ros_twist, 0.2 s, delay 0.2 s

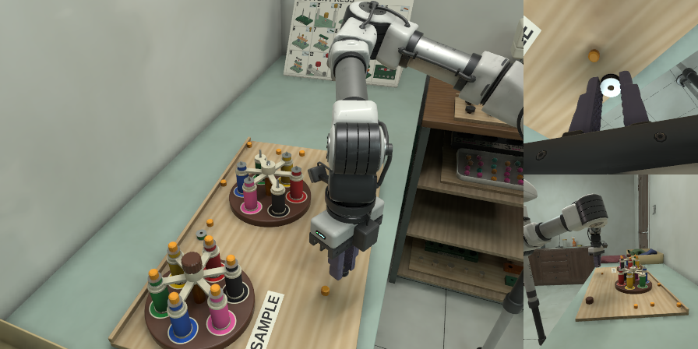R 503 310 80, 0 0 -100, -41 -91 0, 20. Base. Camera 406 742 576, 39 -71 -58, -89 -45 -5

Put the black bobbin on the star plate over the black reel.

twist: {linear: {x: 0.146, y: -0.118, z: 0.089}, angular: {x: 0.00, y: 0.00, z: 0.00}}
gripper: {position: 0.000}
cmd_vel: {linear: {x: 0.000, y: 0.000}, angular: {z: 0.00}}
